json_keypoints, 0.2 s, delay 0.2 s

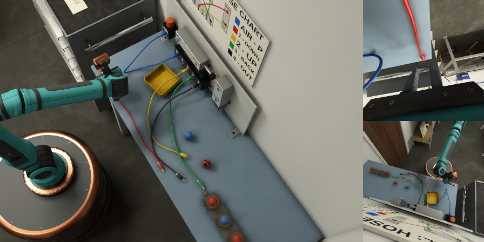R 533 12 62, 16 74 -65, -98 20 0, 26. Camera 160 -844 1600, 28 27 -92, 72 -69 2
{"arm": {"points": [514.8, -76.9, 140.8, 556.1, 7.4, 62.5, 510.7, 16.7, 62.3]}}

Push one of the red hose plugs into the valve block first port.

{"arm": {"points": [517.4, -65.2, 132.6, 558.2, 19.1, 54.1, 512.9, 28.3, 54.0]}}
